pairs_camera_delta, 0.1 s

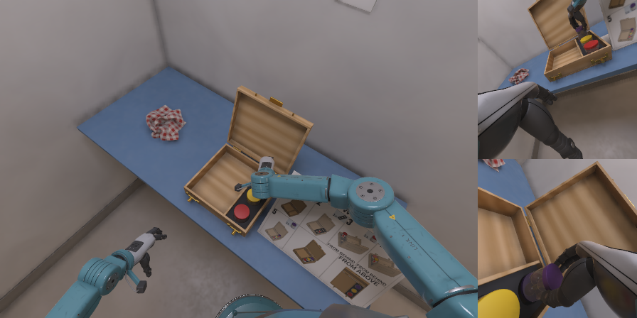R 110 59 933, 20 41 89, 15 -91 38, 50, tips 15 12 124, 22 77 125, 4 76 125. L -265 303 775, 11 59 80, -20 80 -56, 96, tips 15 12 123, 21 -106 124, 4 -106 125. Base. Camera 922, 6 -54 -84

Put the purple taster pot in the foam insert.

R: position x=-1 y=+12 z=+18 rotation rx=+0.5 ry=+0.1 rz=-0.3 grip=-15 thumb thumb_x=+1 thumb_y=+21 thumb_z=-3 index index_x=-1 index_y=-13 index_z=-2 middle middle_x=+0 middle_y=-7 middle_z=-2 | L: position x=+0 y=+0 z=+0 | base forward=+0 left=+0 turn_left=+0.0
